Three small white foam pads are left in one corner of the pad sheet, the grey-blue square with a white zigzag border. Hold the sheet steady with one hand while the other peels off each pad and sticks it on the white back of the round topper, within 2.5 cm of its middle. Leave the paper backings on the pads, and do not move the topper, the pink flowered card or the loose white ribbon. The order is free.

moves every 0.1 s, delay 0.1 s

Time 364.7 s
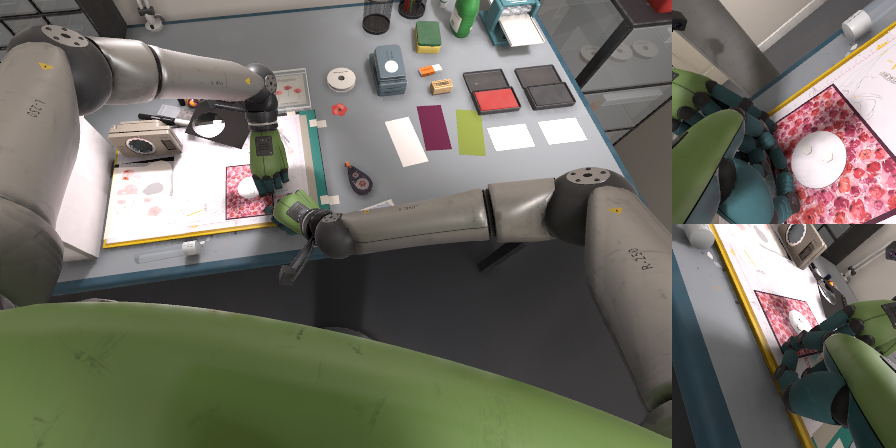C566 R469671322494598518426483565000t532578594i529610621m506540564r490538559l478537555e568591294 L454671347496599490487510599000t518463606i519443608m507457574r490460566l479461560e415572329

hold
Ri500493502
hold
hold
hold
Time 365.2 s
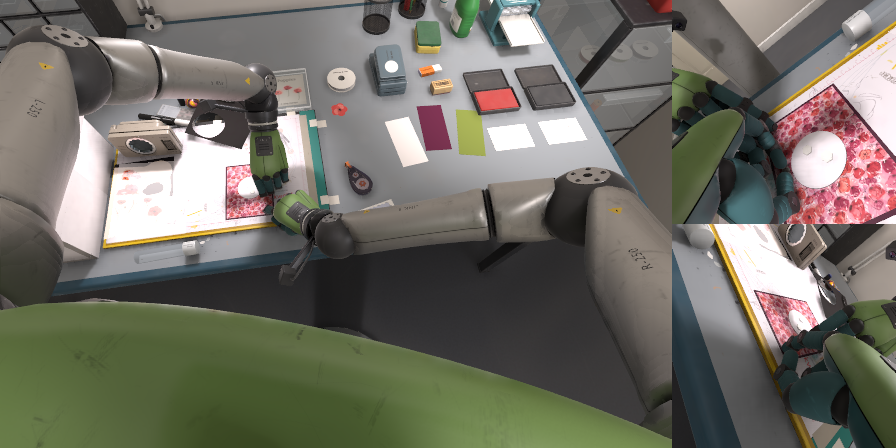C566 R469671322494598518426483565000t532578594i529610621m506540564r490538559l478537555e568591294 L454671347496599490487510599000t518463606i519443608m507457574r490460566l479461560e415572328

hold
L500500502498500500500t500499500i500502500
L500500503t500496500i501505500
L500501502499500500500
L500500501499500500500t499497501i500504500
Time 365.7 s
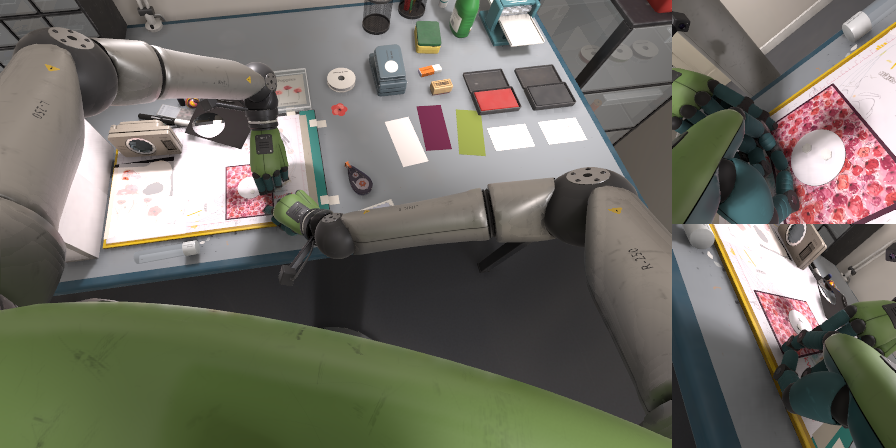C566 R469671322494598518426483565000t532578594i529610621m506540564r490538559l478537555e568591294 L454670347496599488487511599000t518461606i519446608m507457574r490460566l479461560e416573329

L500500500t500497501
Lt500500499i500502499m500500499r500500499l500500499
Lt500499499m500500498r500500498l500500498
Li500503499
Lm500500498r500499498
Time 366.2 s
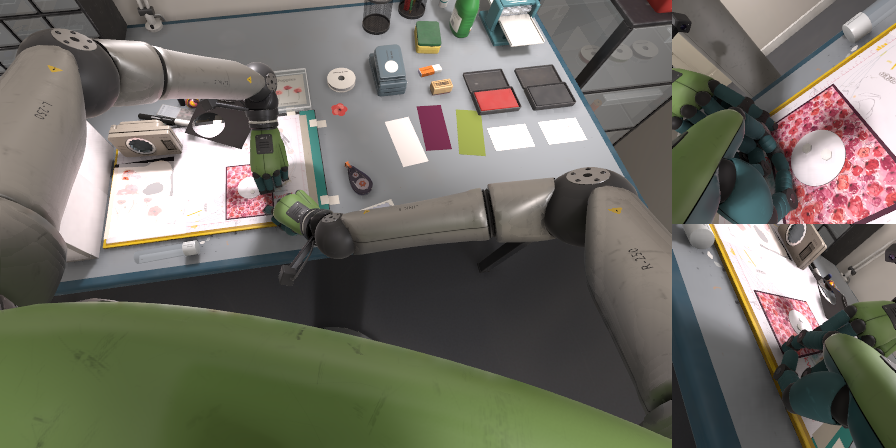C566 R469671322494598518426483565000t532578594i529610621m506540564r490538559l478537555e568591294 L454671347496599487487512598000t517460606i519448608m507457573r490460565l479461558e417573329

hold
Ll500500499
hold
hold
hold
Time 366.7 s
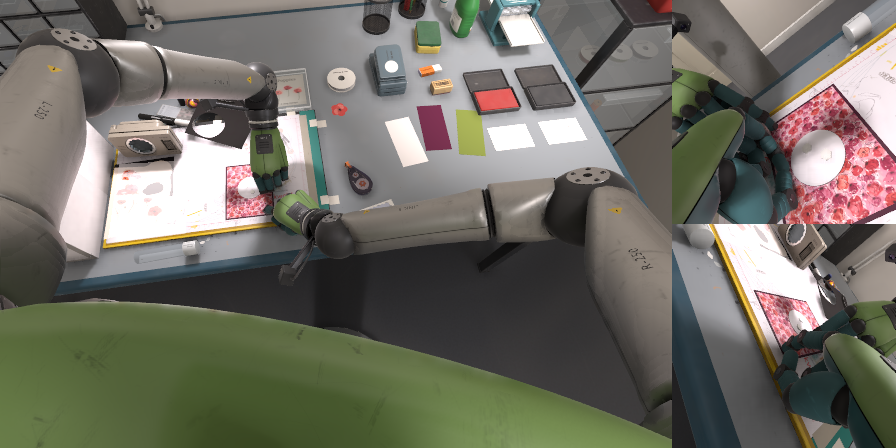C566 R469671322494598518426483565000t532578594i529610621m506540564r490538559l478537555e568591294 L454670347496599487487512598000t517460607i519448609m507457571r490459563l478461557e417573329

hold
hold
hold
hold
hold
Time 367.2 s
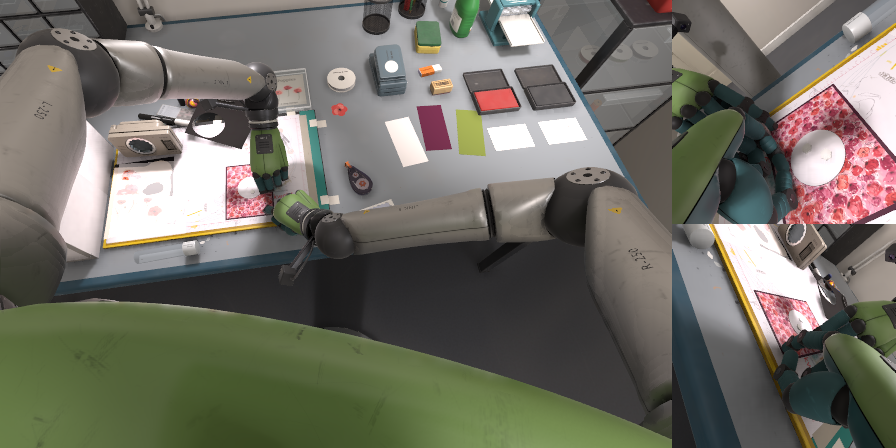C566 R469671322494598518426483565000t532578594i529610621m506540564r490538559l478537555e568591294 L454670347496599487487512598000t517460607i519448609m507457571r490459563l478461557e417573329

Ri500493503
hold
hold
hold
Ri500494502
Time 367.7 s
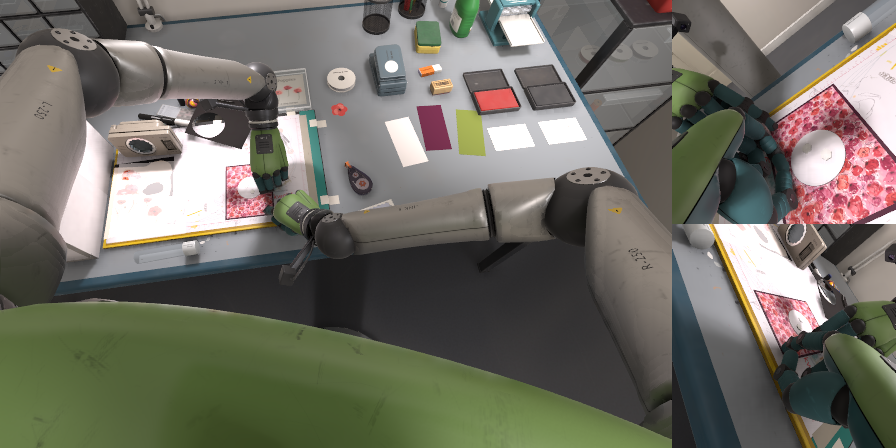C566 R469671322494598519426483565000t532578594i529610622m506540564r490538559l478537555e568591294 L454670347496599487487512598000t517460607i519448609m507457571r490459563l478461557e417573329

hold
hold
hold
hold
hold
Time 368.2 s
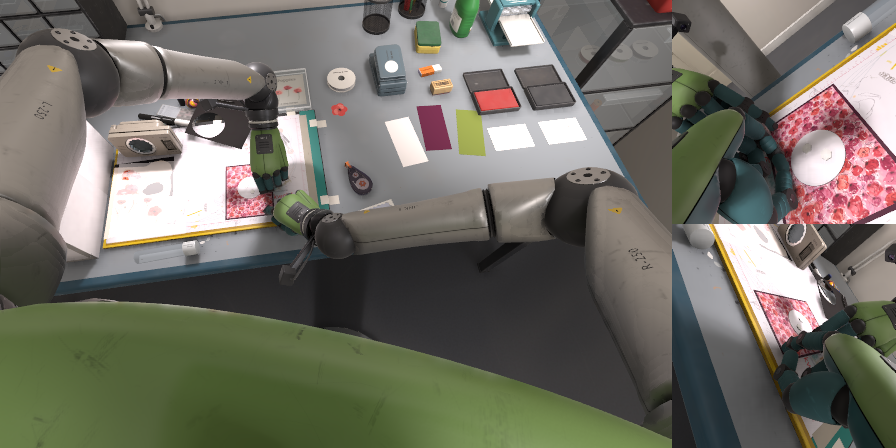C566 R469671322494598518426483565000t532578594i529610622m506540564r490538559l478537555e568591294 L454670347496599487487512598000t517460607i519448609m507457571r490459563l478461557e417573329

hold
Ri500494501
hold
hold
hold
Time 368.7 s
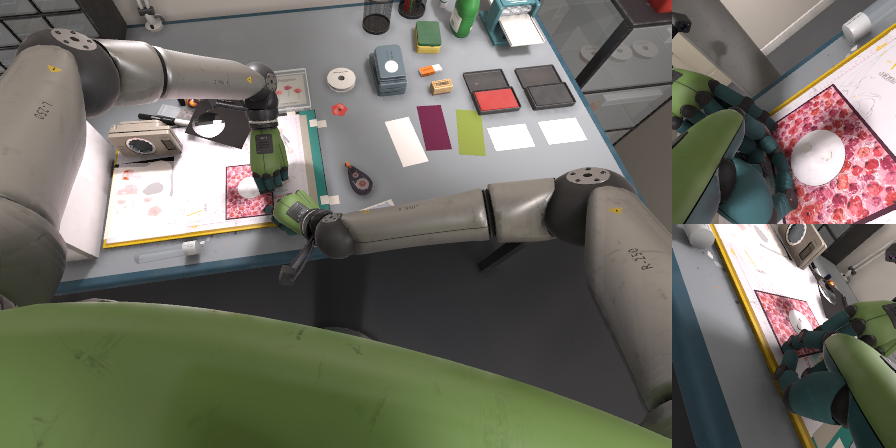C566 R469671322494598518426483565000t532578594i529610621m506540564r490538559l478537555e568591294 L454670347496599487487512598000t517460607i519448609m507457571r490459563l478461557e417573329

Ri500492503
hold
hold
Ri500493503
hold
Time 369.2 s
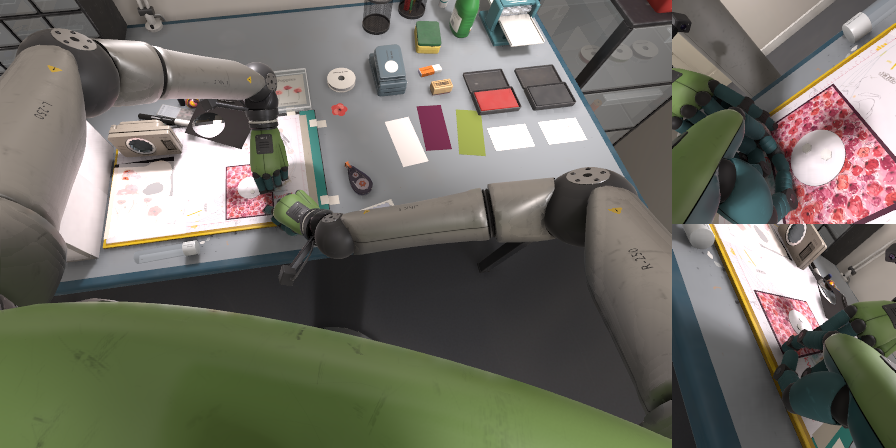C566 R469671322494598518426483565000t532578594i529610621m506540564r490538559l478537555e568591294 L454670347496599487487512598000t517460607i519448609m507457571r490459563l478461557e417573329

hold
hold
Ri500493502
hold
hold
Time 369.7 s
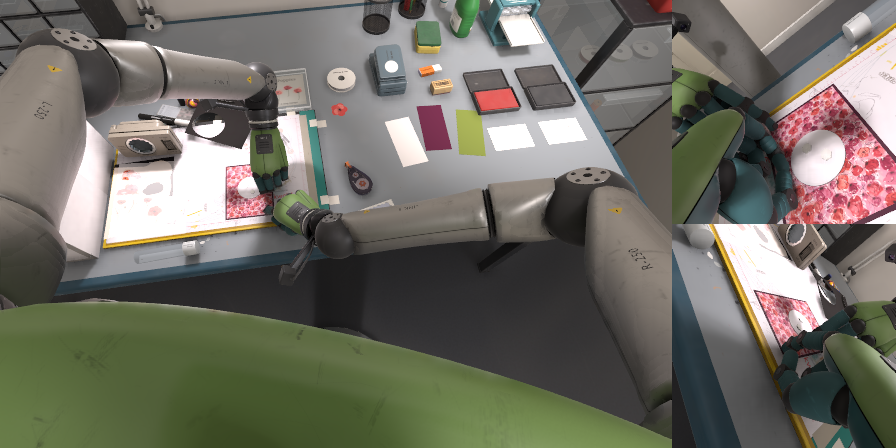C566 R469671322494598518426483565000t532578594i529610621m506540564r490538559l478537555e568591294 L454670347496599487487512598000t517460607i519448609m507457571r490459563l478461557e417573329

hold
hold
hold
hold
hold
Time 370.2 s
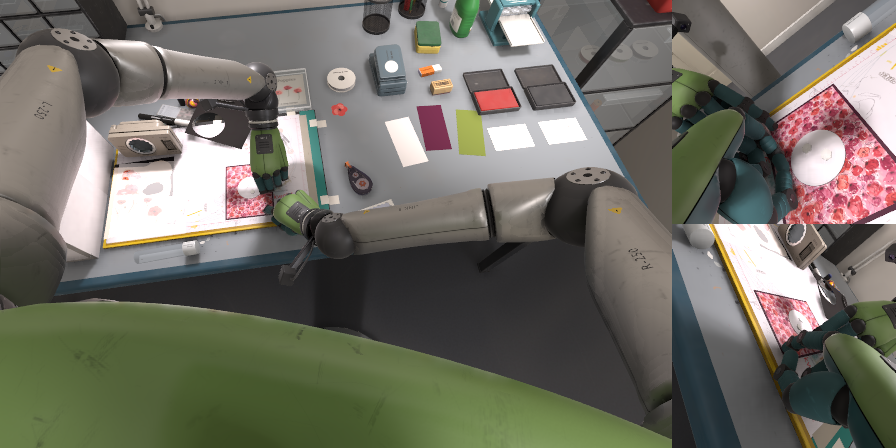C566 R469671322494598518426483565000t532578594i529610621m506540564r490538559l478537555e568591294 L454670347496599487487512598000t517460607i519448609m507457571r490459563l478461557e417573329

hold
hold
hold
hold
hold
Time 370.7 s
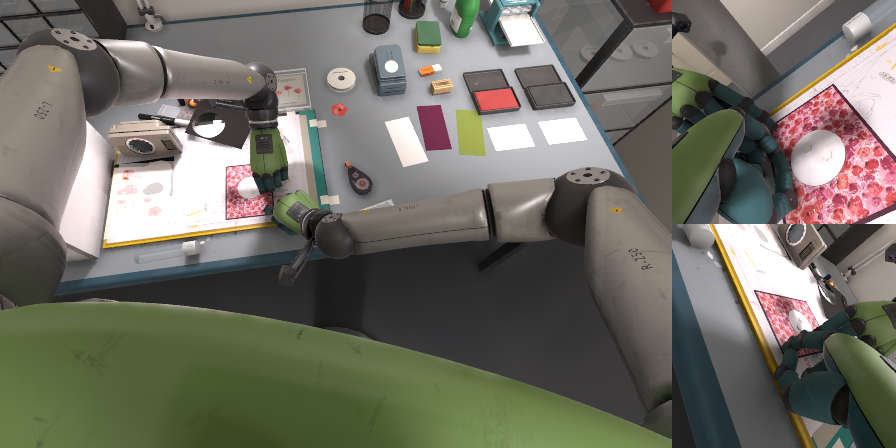C566 R469671322494598518426483565000t532578594i529610621m506540564r490538559l478537555e568591294 L454670347496599487487512598000t517460607i519448609m507457571r490459563l478461557e417573329

hold
hold
Li500501499
Lt500500499i500499499m500500501r500501501l501500501
Lt500502499i499496499m500500502r500500502l500500502
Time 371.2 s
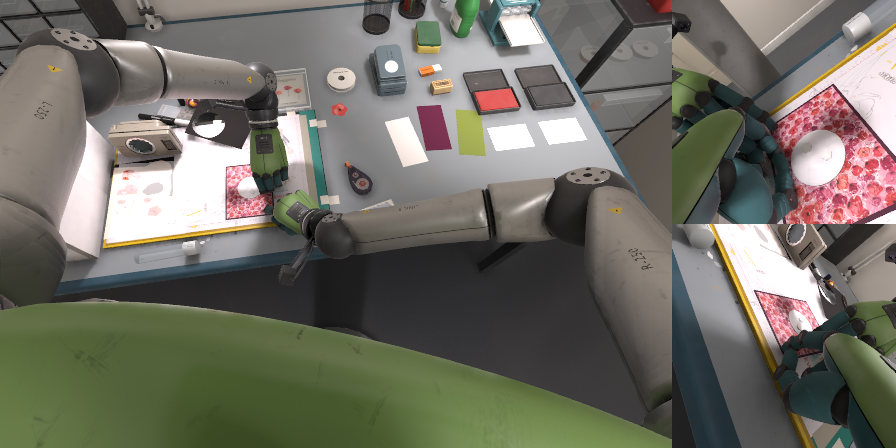C566 R469671322494598518426483565000t532578594i529610621m506540564r490538559l478537555e568591294 L454670347496599487487512598000t517460607i519448609m507457571r490459563l478461557e417573329

Lt500502500i499496500l500500502
Lm499500502r500500502
hold
Li500499500
hold
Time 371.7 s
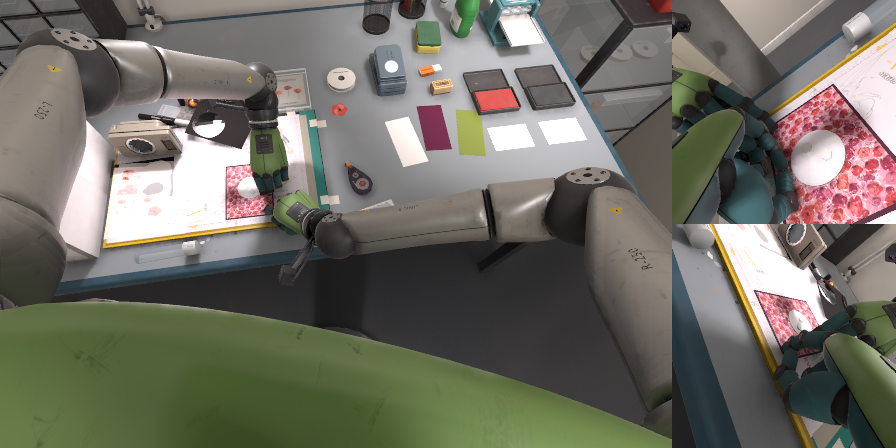C566 R469671322494598518426483565000t532578594i529610621m506540564r490538559l478537555e568591294 L454670347496599487487512598000t517462606i518444608m506457574r490460566l478461559e417573329

hold
hold
hold
hold
hold
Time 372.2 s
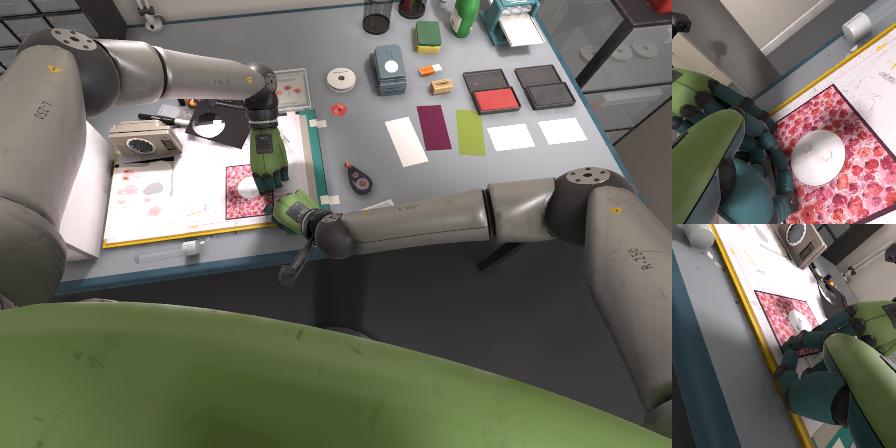C566 R469671322494598518426483565000t532578594i529610621m506540564r490538559l478537555e568591294 L454670347496599487487512598000t517462607i519443608m506457574r490460566l478461559e417573329

hold
hold
hold
hold
hold
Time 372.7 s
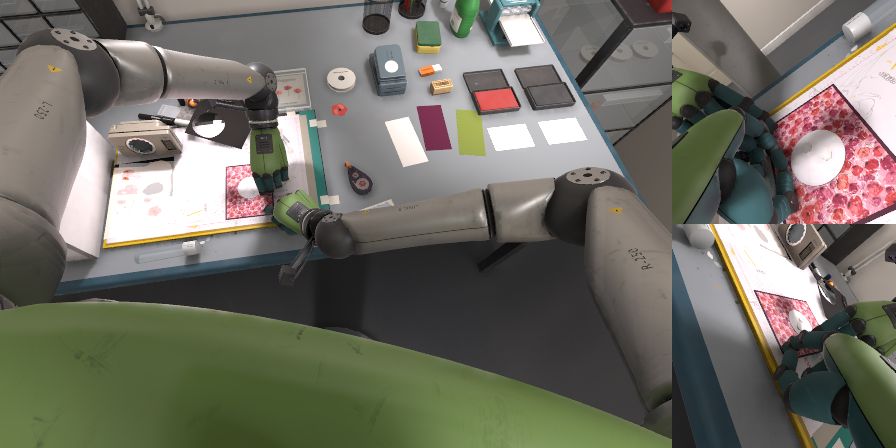C566 R469671322494598518426483565000t532578594i529610621m506540564r490538559l478537555e568591294 L454670347496599487487512598000t517462607i519443608m506457574r490460566l478461559e417573329

hold
hold
hold
hold
L500500501
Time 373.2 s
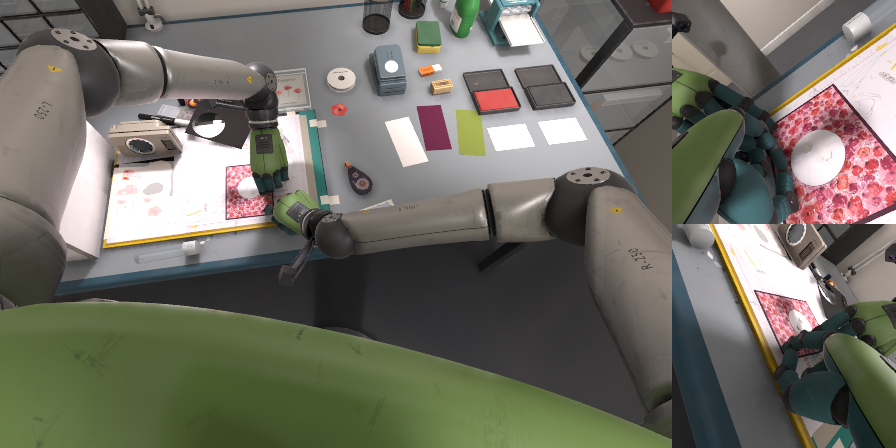C566 R469671322494598518426483565000t532578594i529610621m506540564r490538559l478537555e568591294 L454670347496599487487512598000t517462607i519443608m506457574r490460566l478461559e417573329

hold
L500501501
hold
hold
L500501500
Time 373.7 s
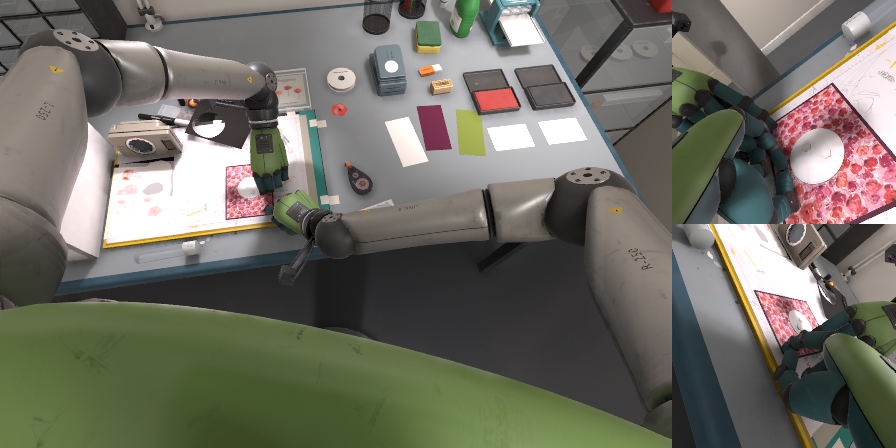C566 R469671322494598518426483565000t532578594i529610621m506540564r490538559l478537555e568591294 L454671348496599487487512598000t517462607i519443608m506457574r490460566l478461559e417574329

hold
hold
hold
hold
hold
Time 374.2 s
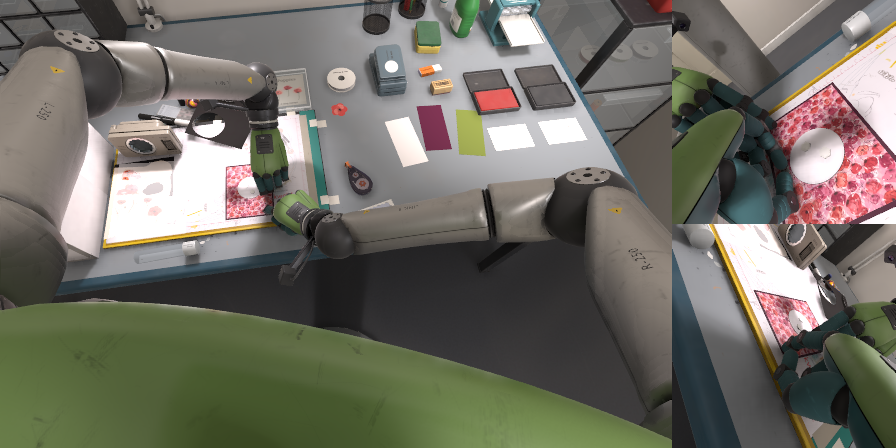C566 R469671322494598518426483565000t532578594i529610621m506540564r490538559l478537555e568591294 L454671348496599487487512598000t517462607i519443608m506457574r490460566l478461559e417574329

Ri500492503
hold
hold
hold
hold
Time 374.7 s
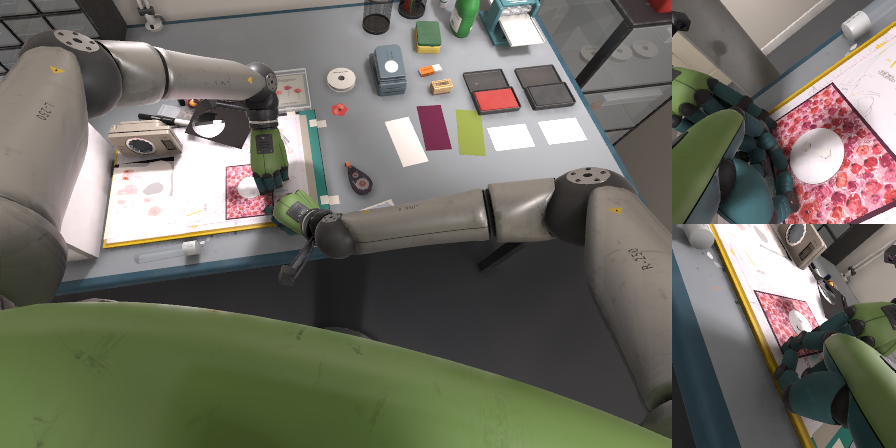C566 R469671322494598519426483565000t532578594i529610622m506540564r490538559l478537555e568591294 L454671348496599487487512598000t517462607i519443608m506457574r490460566l478461559e417574329

Ri500493502
hold
hold
hold
hold
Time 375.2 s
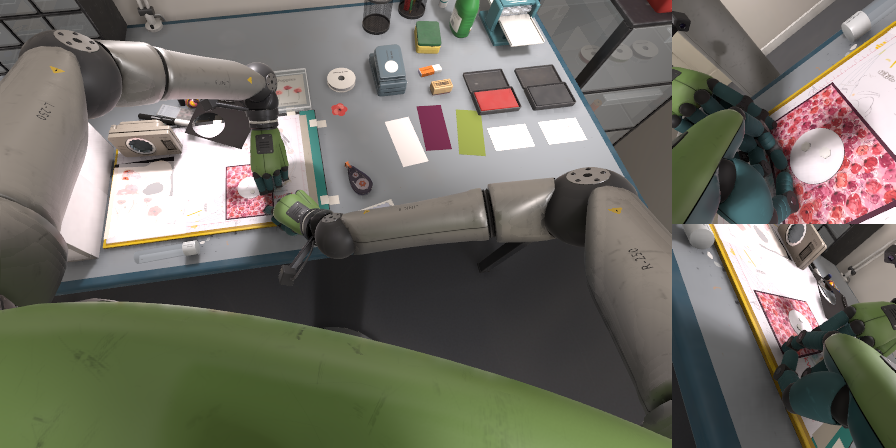C566 R469671322494598518426483565000t532578594i529610621m506540564r490538559l478537555e568591294 L454671348496599487487512598000t517462607i519443608m506457574r490460566l478461559e417574329

hold
hold
hold
hold
hold
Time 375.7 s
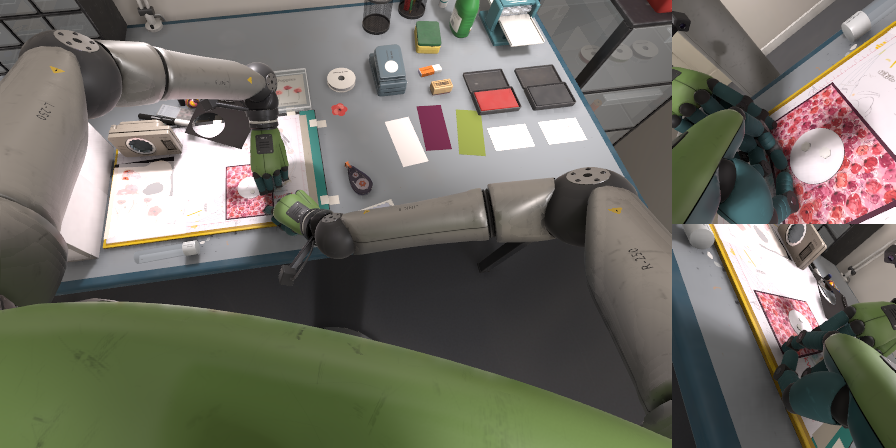C566 R469671322494598518426483565000t532578594i529610621m506540564r490538559l478537555e568591294 L454671348496599487487512598000t517462607i519443608m506457574r490460566l478461559e417574329

hold
hold
hold
hold
hold
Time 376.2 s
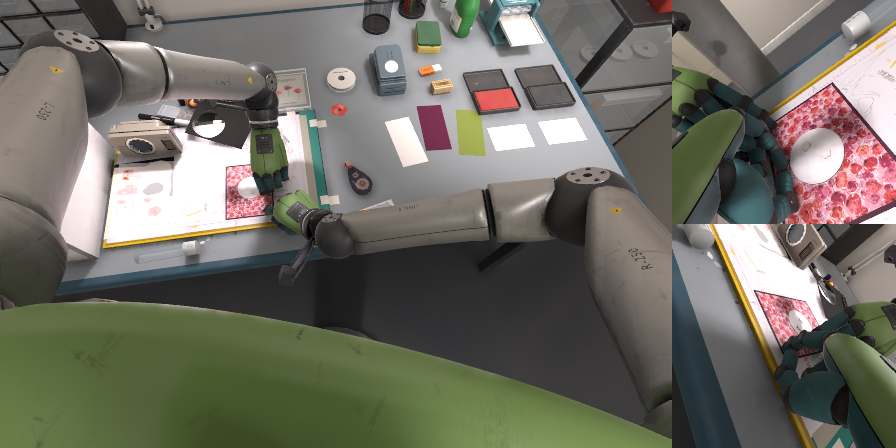C566 R469671322494598518426483565000t532578594i529610621m506540564r490538559l478537555e568591294 L454671348496599487487512598000t517462607i519443608m506457574r490460566l478461559e417574329

hold
hold
hold
hold
hold
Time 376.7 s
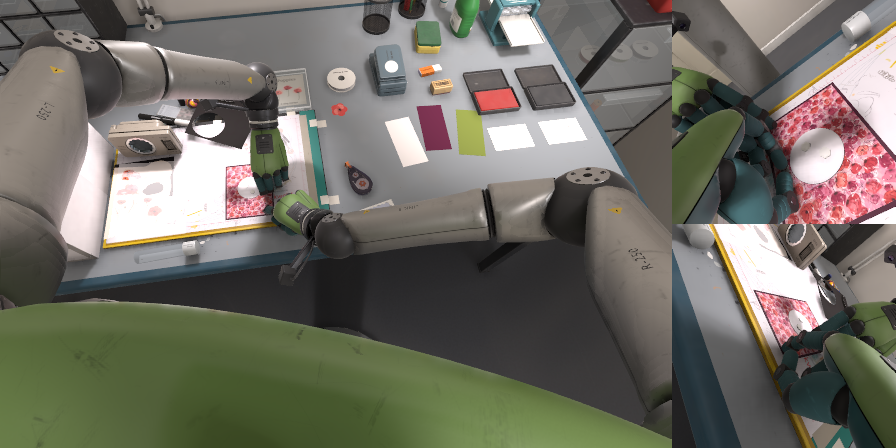C566 R469671322494598518426483565000t532578594i529610621m506540564r490538559l478537555e568591294 L454671348496599487487512598000t517462607i519443608m506457574r490460566l478461559e417574329

hold
hold
hold
hold
hold
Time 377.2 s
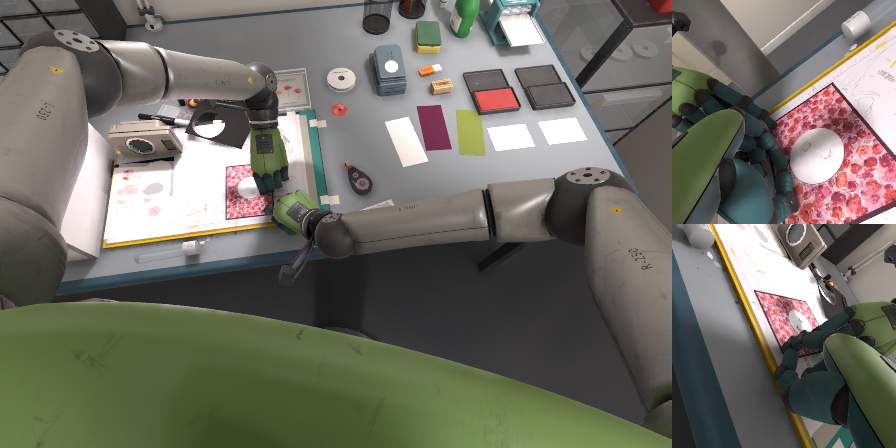C566 R469671322494598518426483565000t532578594i529610621m506540564r490538559l478537555e568591294 L454671348496599487487512598000t517462607i519443608m506457574r490460566l478461559e417574329

hold
hold
hold
hold
hold
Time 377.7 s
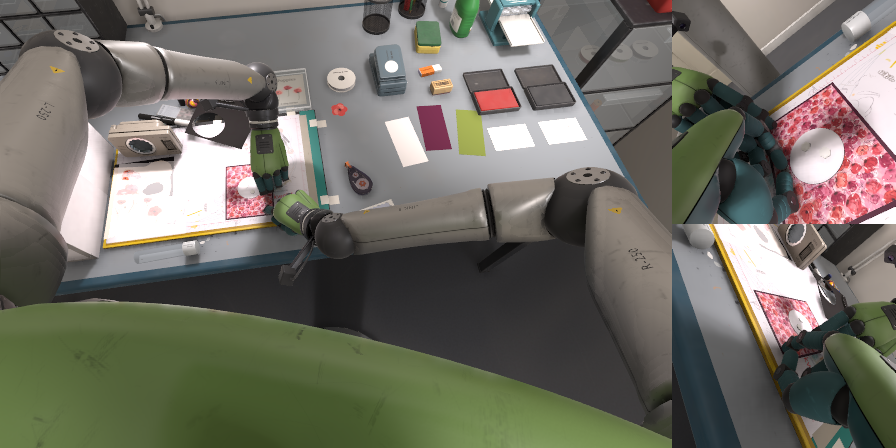C566 R469671322494598518426483565000t532578594i529610621m506540564r490538559l478537555e568591294 L454671348496599487487512598000t517462607i519443608m506457574r490460566l478461559e417574329

hold
hold
hold
hold
hold
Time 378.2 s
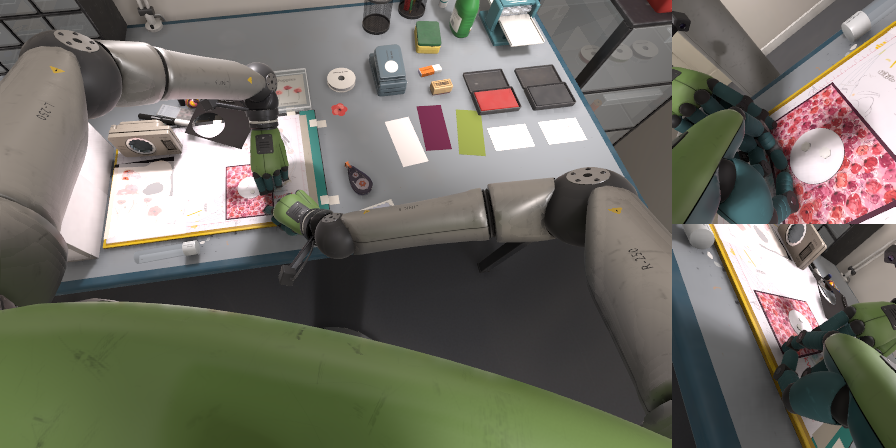C566 R469671322494598518426483565000t532578594i529610621m506540564r490538559l478537555e568591294 L454671348496599487487512598000t517462607i519443608m506457574r490460566l478461559e417574329

hold
hold
hold
hold
hold
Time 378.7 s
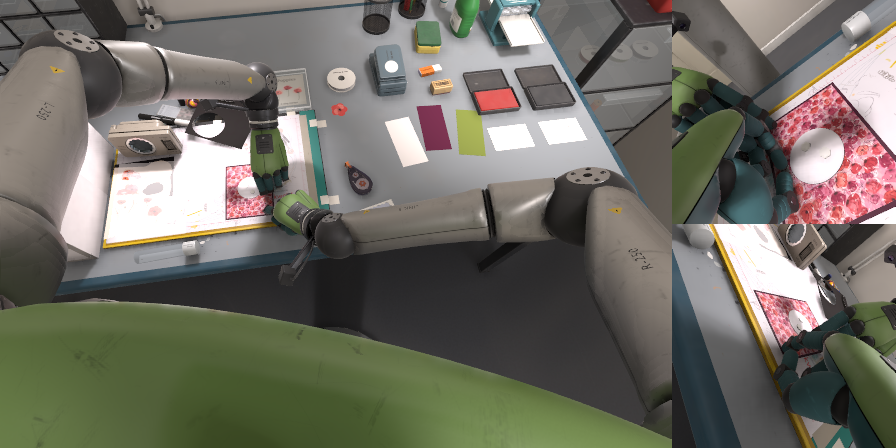C566 R469671322494598518426483565000t532578594i529610621m506540564r490538559l478537555e568591294 L454671348496599487487512598000t517462607i519443608m506457574r490460566l478461559e417574329

hold
hold
hold
L499501500
hold
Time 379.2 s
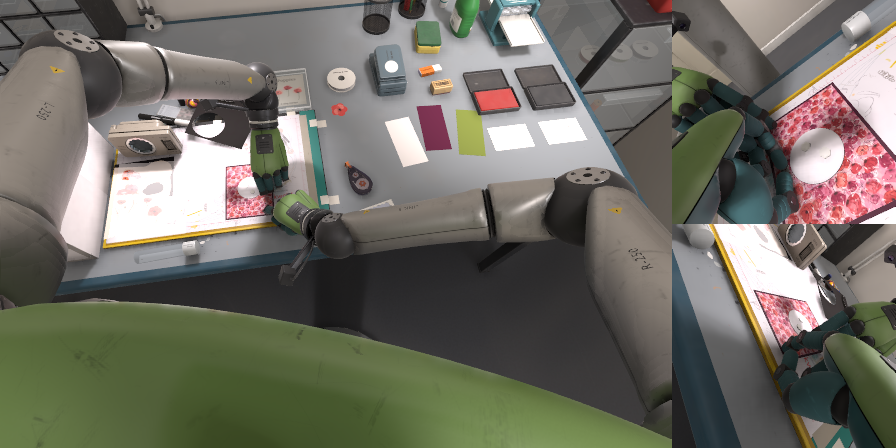C566 R469671322494598518426483565000t532578594i529610621m506540564r490538559l478537555e568591294 L454671348496599487487512598000t517462607i519443608m506457574r490460566l478461559e417574329

hold
Ri500493502
hold
hold
hold
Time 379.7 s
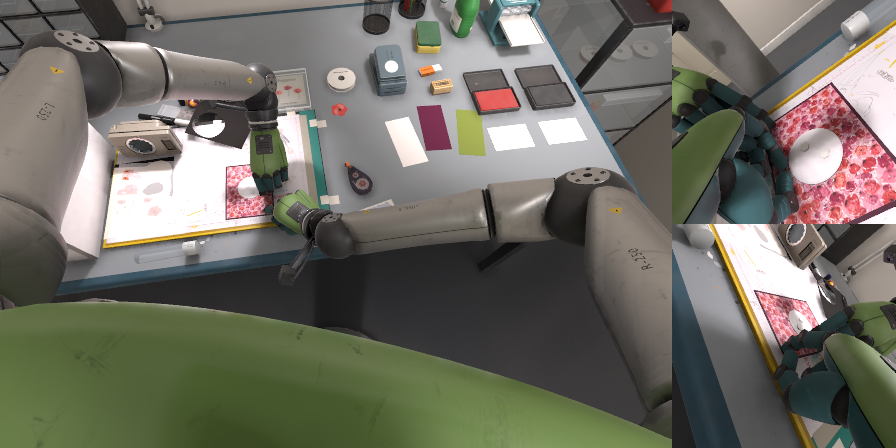C566 R469671322494598518426483565000t532578594i529610621m506540564r490538559l478537555e568591294 L454671347496599487487512598000t517462607i519443608m506457574r490460566l478461559e417574329

hold
L500501501
hold
R500500500500500500500 L500500500
L500500500
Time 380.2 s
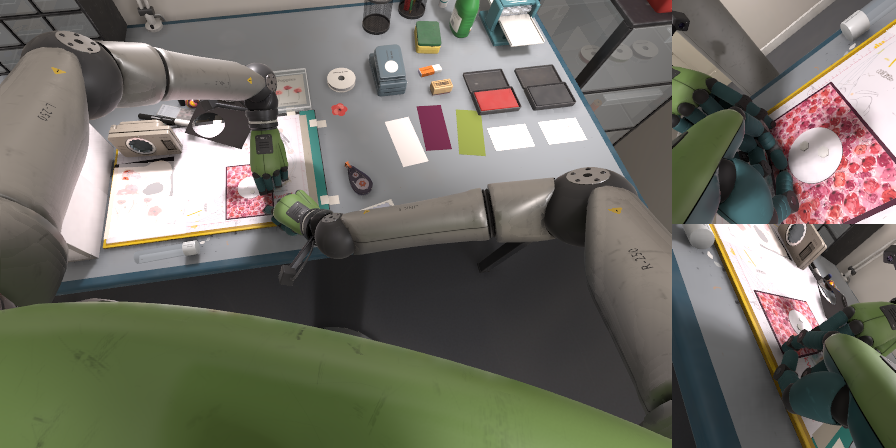C566 R469671322494598519426483565000t532578594i529609621m506540564r490538559l478537555e568591294 L454671348496599487487512598000t517462606i519444608m506457574r490460566l478461559e417574329

hold
hold
Ri499496501
Ri499497501
hold
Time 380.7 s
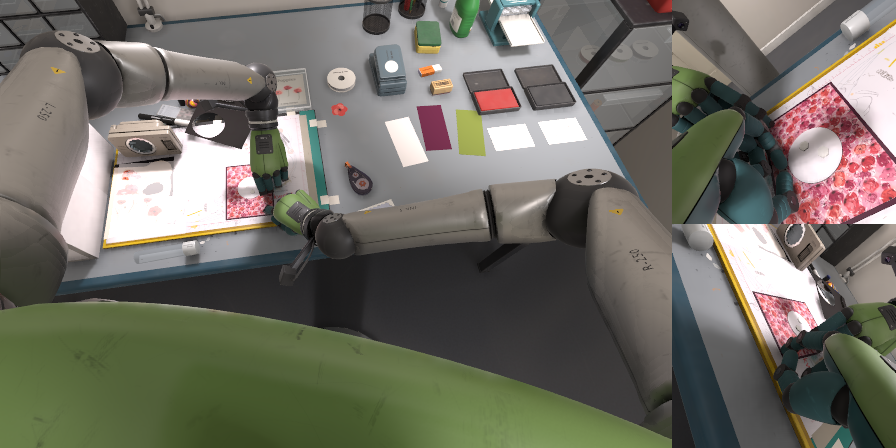C566 R469670322493598519426482565000t532578594i529607622m506540564r490538559l478537555e569592294 L454671348496599487487512598000t517462607i519444608m506457574r490460566l478461559e417574328

hold
Ri500498501
hold
Ri500499501
hold
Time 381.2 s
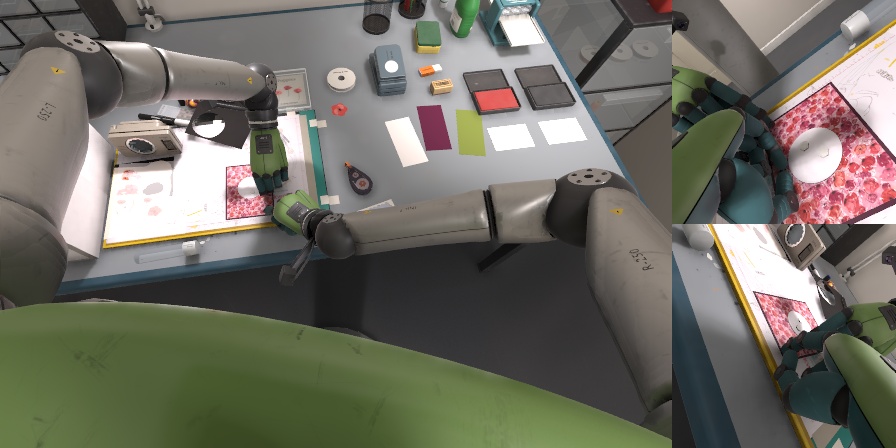C566 R469670322493598519426483565000t532578594i528608622m506540564r490538559l478537555e569592294 L454671348496599487487512598000t517462607i519444608m506457574r490460566l478461559e417574328

Ri500499500
hold
Ri501500500
hold
hold
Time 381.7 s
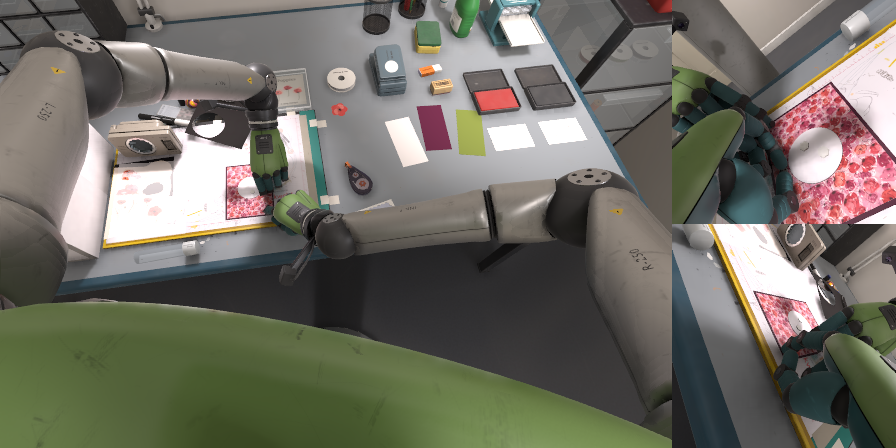C566 R469671321493598519426483565000t532578594i529609622m506540564r490538559l478537555e569592294 L454671348496599487487512598000t517462607i519444608m506457574r490460566l478461559e417574328

hold
Ri500500499
L501500500
hold
Ri500499501 L501500500
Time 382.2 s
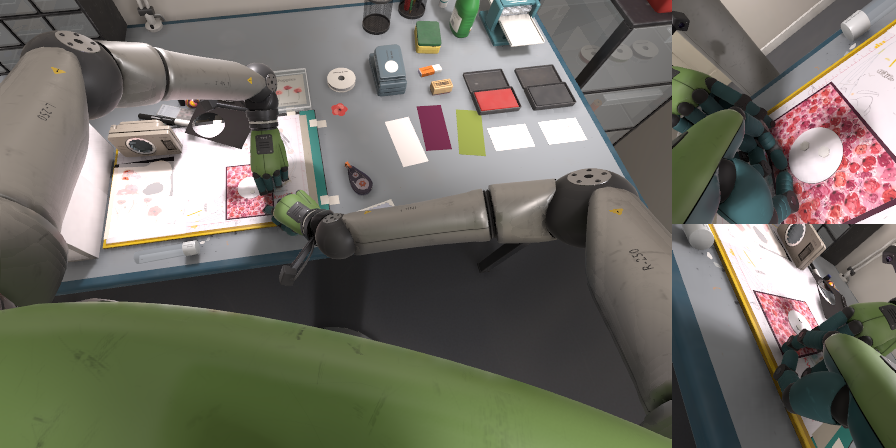C566 R469671322494598519426483565000t532578594i529609621m506540564r490538559l478537555e569592294 L454671348496599487487512598000t517462607i519444608m506457574r490460566l478461559e417574328

Ri500498501
Ri500499501 L500500499
Ri500500501
L500500499
Ri500501500
